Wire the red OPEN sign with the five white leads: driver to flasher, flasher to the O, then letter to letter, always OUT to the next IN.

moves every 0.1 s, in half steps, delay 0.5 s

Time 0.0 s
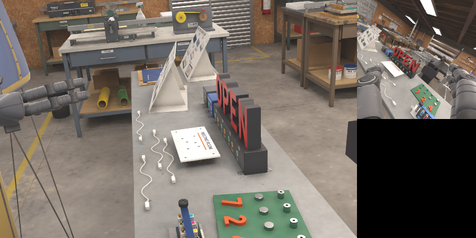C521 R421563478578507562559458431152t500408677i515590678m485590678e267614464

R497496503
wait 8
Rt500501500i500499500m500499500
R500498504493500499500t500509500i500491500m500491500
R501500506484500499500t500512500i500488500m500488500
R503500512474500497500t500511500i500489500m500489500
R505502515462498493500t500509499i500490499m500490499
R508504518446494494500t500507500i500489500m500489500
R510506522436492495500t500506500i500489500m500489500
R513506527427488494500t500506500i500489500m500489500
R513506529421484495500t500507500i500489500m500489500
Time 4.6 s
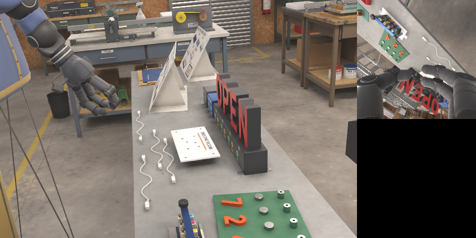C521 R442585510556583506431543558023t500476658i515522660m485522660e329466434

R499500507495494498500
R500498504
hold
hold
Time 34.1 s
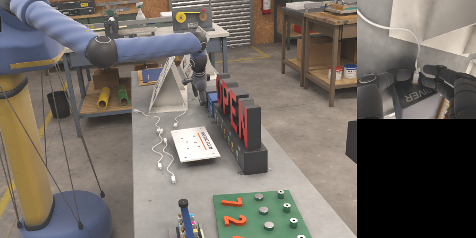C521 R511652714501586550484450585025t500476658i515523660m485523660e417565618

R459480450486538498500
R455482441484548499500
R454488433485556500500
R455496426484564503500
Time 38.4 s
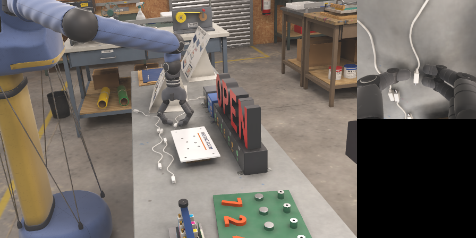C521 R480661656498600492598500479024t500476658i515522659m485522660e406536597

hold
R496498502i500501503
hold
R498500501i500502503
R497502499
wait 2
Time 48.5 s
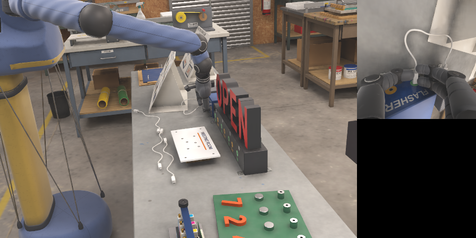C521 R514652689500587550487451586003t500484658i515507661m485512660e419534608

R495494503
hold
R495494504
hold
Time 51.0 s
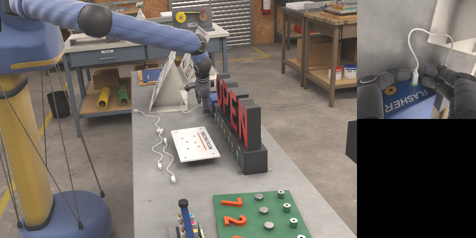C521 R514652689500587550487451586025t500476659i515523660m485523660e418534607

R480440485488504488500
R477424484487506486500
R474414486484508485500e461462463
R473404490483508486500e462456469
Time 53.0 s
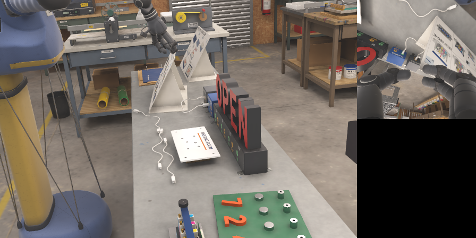C521 R477586696538590521443505582025t500476658i515522660m485523660e391506585

R445576506497444503500
R452588507494446507500e478522490
R456594509488446508500
R458596513478446506500
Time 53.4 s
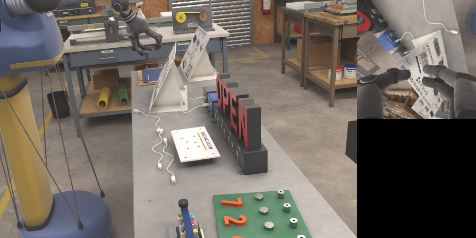C521 R456588703541586529412530536025t500476658i515522660m485523660e379510578

R456598518471446505500
R455598521467446504500
R455594523467446504500e609520569
R459588521470448507500e607518578
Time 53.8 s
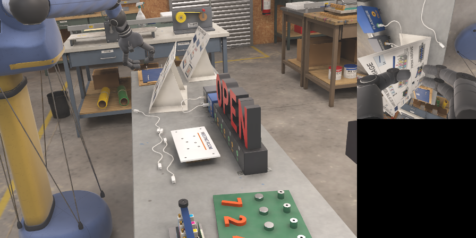C521 R445603705527588539404529500025t500476658i515522660m485523660e375515576

R465576519476454509500e592522574
R470560516479464507500e574522565
R477544513485474507500e553516548
R484530508491482504500
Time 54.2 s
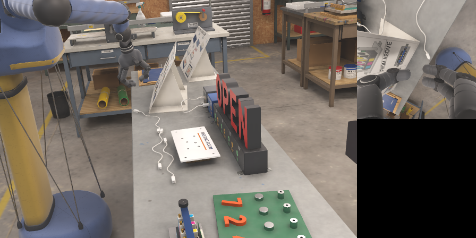C521 R435625708509596528413521456025t500476658i515522660m485523660e393519586

R489516505495490503500
R493502503496496502500
R497498503
R499498503
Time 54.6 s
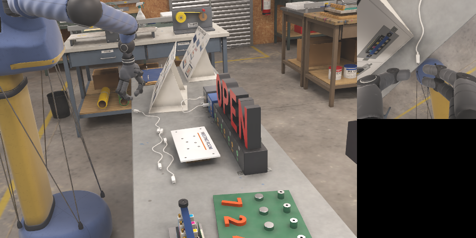C521 R428643711497599511433506426025t500476658i515522660m485523660e413524602

hold
R500500500
R504504498
R509512496
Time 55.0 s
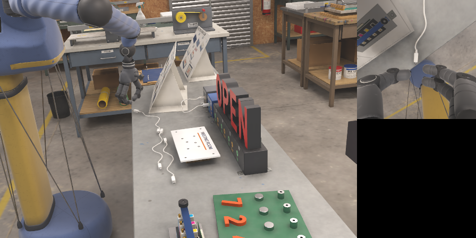C521 R425648712493600506440500420025t500476658i515522660m485523660e419525608

R515524491
R520534486
R520538486
R517534490
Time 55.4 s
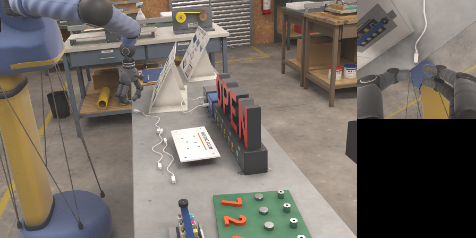C521 R426648712493600505440500420025t500476658i515522660m485523660e419525608

R510528493
R503518497
R500508500
R499504503
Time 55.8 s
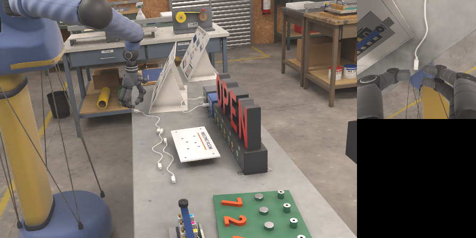C521 R429654709493600505440500420025t500476658i515522660m485523660e419528607

hold
Ri500501502
hold
Ri500501503
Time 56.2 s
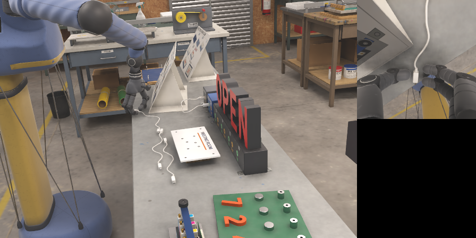C521 R432661707493600505440500420024t500476658i515522659m485523660e418532607

Rt500504501i500497502m500495500
hold
R499500503t500504500i500496501m500495500
Rt500503500i500496501m500495500
R497498503t500503500i500496501m500495500
Rt500503500m500495500
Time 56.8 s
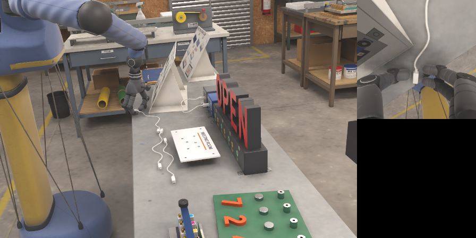C521 R432661707493600505440500420024t500476658i515522659m485523660e418532607

Rt500503500i500496501m500495500
Rt500504500i500496501m500495500
Rt500499500i500496501m500501500
R499500503t500499500i500501501m500499500
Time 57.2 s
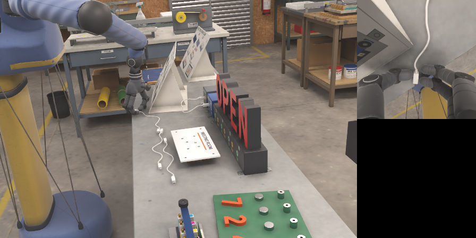C521 R432661707493600505440500420015t500481658i515518659m485518660e418532607

Rt500504498i500498499m500496498
Rt500510494i500495497m500491495
Rt500514491i500490495m500488493
R496498502t500514492i500490495m500488493
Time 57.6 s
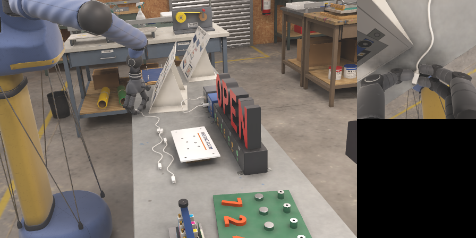C521 R432661707493600505440500420007t500483659i515514659m485513660e418532607

Rm500488494
hold
Ri500491496
Rm500487494
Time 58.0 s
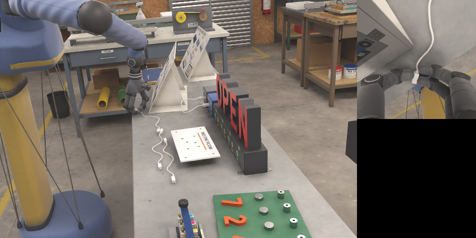C521 R433661707493600505440500420006t500484658i515513659m485512660e418532607

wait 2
R499496503
R499494503
R499490503
R498484501
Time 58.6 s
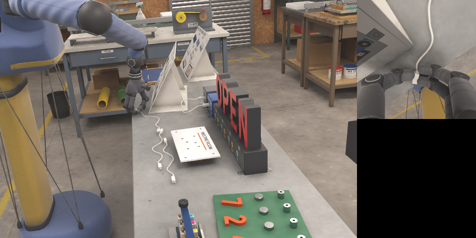C521 R432661707493600505440500420004t500485658i515511659m485512660e418532607

R499476498501500497500
R501470493
R503460488500500496500
R503452483498500492500
R507444477499500489500
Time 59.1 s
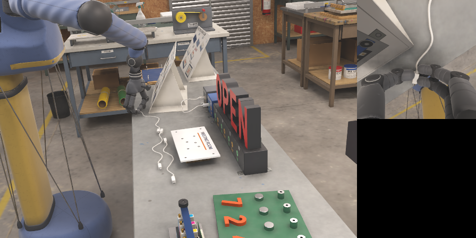C521 R432660707493600505440500420004t500485658i515511659m485512660e418531607

R510436473500500487500
R512428464500502485500e448462454
R513422457499504483500e439462449
R517418450500506480500e425468442
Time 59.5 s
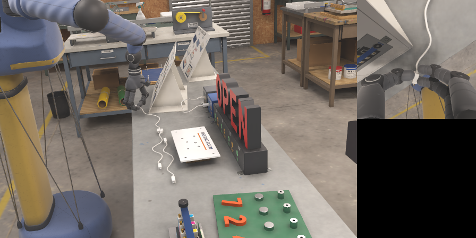C521 R433654706496600506440502420004t500485658i515511659m485512660e415528604

R520418442502508479500e407474437
R523416436502510477500
R525418431504512476500
R527418430507514477500
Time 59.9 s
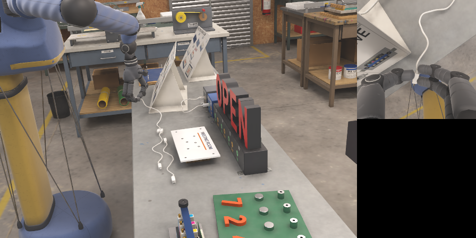C521 R436640699506600506440509420004t500485658i515511659m485512660e406521595

R527420430508518479500
R524422434510522480500
R522424439513524481500
R520426444516528482500
